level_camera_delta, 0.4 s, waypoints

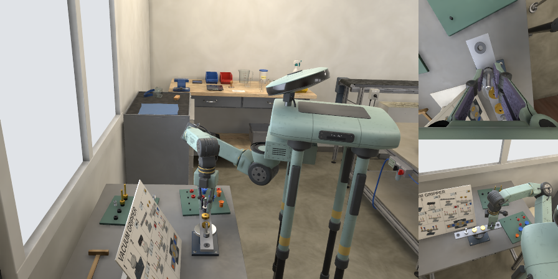R 13 739 1198, 0 100 0, 96 0 -26, 20. Base. Camera 860, 1 36 93, 100 -4 0

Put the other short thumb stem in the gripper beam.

R500500500501598500480 B501500500
